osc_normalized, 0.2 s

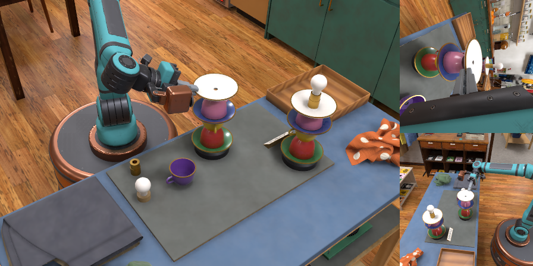R 617 64 259, 16 88 -44, 4 44 90, 3. Camera 1503 -449 1022, -63 39 -67, 50 87 3

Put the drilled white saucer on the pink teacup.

[-0.002, 0.001, -0.022, 0.008, 0.009, 0.000, 0.99]
